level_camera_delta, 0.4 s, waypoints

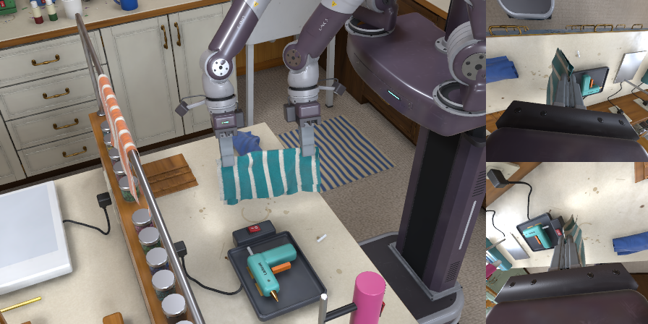R -70 788 945, 5 96 -29, -17 29 94, 3. L 114 788 973, 6 95 -31, 17 -31 -94, 3. Base. Camera 1780, -3 64 77, 100 4 0

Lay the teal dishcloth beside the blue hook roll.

R521524469505476501502 L511524505505476502501 B500500500
